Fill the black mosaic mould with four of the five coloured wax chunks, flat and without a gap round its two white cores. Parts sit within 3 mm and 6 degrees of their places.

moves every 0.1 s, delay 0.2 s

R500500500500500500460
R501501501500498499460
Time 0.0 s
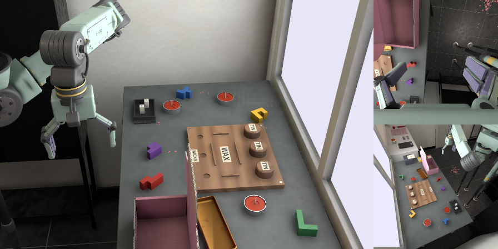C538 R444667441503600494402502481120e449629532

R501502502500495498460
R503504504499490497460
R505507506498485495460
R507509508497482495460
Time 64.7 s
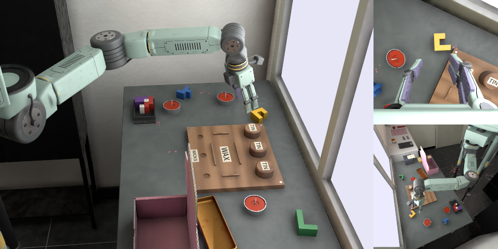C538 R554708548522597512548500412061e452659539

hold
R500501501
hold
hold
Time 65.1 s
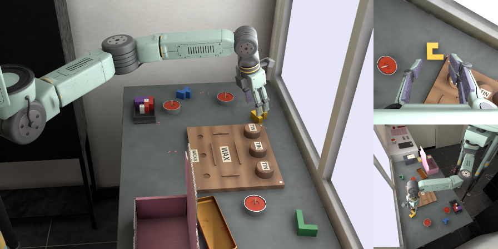C538 R558710547522597513550500413061e454660537

R500500500
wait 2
R502507502
R504514503
R505520504
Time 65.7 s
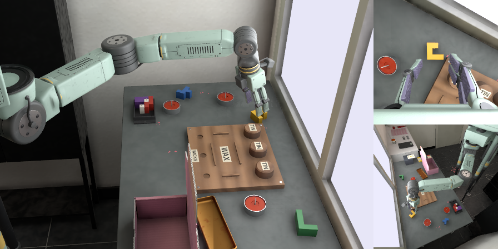C538 R558710547522597513550500413061e454660537

R504519502500500500492
R503514502
R502508501
hold
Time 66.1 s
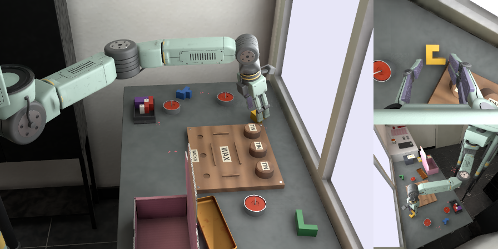C538 R560718548522597513550500413054e456664536

hold
hold
R500500500500500500488
hold
hold
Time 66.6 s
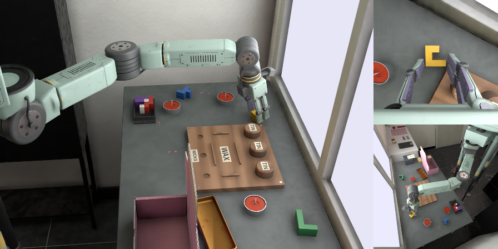C538 R560719549522597513550500413052e456664536

hold
hold
hold
R500500500500500500492
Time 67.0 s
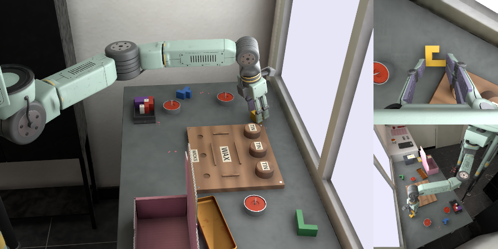C538 R560719549522597513550500413046e456664535

hold
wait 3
R499491500
R496481500500498500500
R487469501500494500500
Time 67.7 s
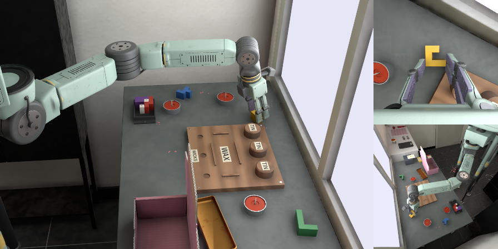C538 R560719549522597513550500413046e456664536

R475464502500489500500
R461472503500485500500
R450485503500482500500e459496525
R444495503499481501500e456502524
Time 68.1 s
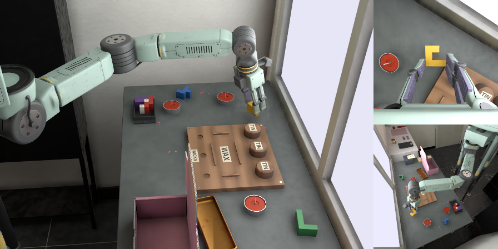C538 R553706549521596515559500419046e448657541

R442499504499481501500
R443500503499482501500
R443500503499482501500
R442500504499481501500
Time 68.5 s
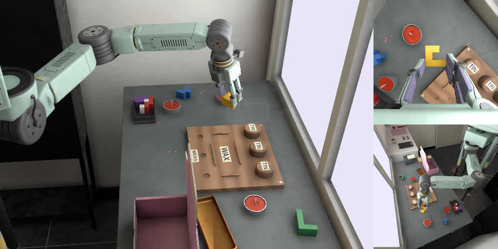C538 R531704550517596520578499437046e429658550

R441501504499481501500
R442501504499482501500
R442501503500482501500
R442501504500481501500
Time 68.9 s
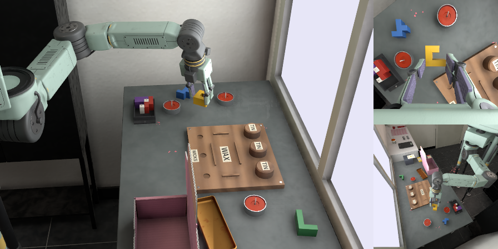C538 R508704552512597523591499458046e410658555

R443501504499481501500e454488499
R442503504499481501500e450488497
R445504503499482501500e453494495
R453507503499483501500
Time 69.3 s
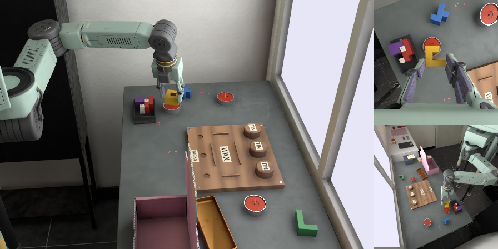C538 R484704553505597525599499483046e390655555

R463508503499484501500e470495494
R478507501500489501500e483487495
R489505500e492485496
R497504500e499492498
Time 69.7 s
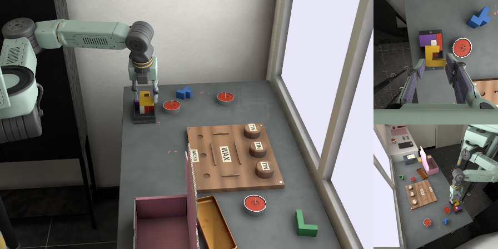C538 R467707554499597525600500506046e378653553

R500501501500499500500
hold
hold
hold
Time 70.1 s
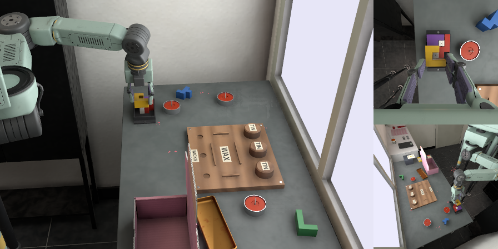C538 R465708554498597525600500509046e377651552

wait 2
R500502500
R499504500
R499505500
R500506500
R500507500
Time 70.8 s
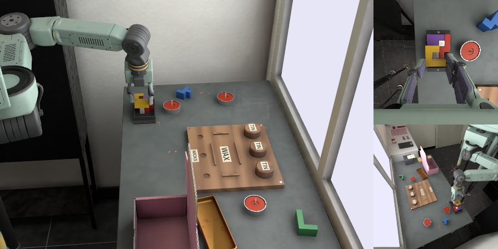C538 R465709554498597525600500509046e377651552

R500508500
R500509500
R500511499
R500512499
